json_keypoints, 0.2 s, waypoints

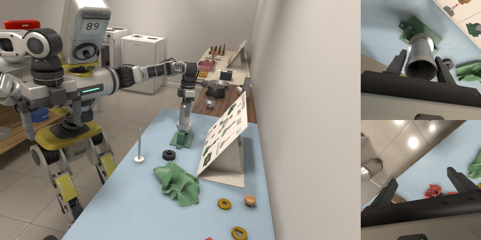R 375 -277 315, 0 0 -100, 0 100 0, 110. L 329 363 162, 0 0 -100, 76 -65 0, 61. Base. Camera 955 -539 633, -53 73 -43, 78 62 9
{"right": {"points": [374.4, -276.5, 434.8, 374.5, -341.6, 314.9, 374.6, -211.6, 314.8]}, "left": {"points": [328.6, 363.3, 281.6, 359.5, 336.3, 161.7, 297.9, 389.5, 161.5]}, "base": [0.0, 0.0, 0.000]}

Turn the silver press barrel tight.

{"left": {"points": [329.0, 363.1, 282.0, 367.6, 350.6, 162.0, 290.1, 375.2, 162.0]}, "base": [-0.2, 0.0, 0.000]}
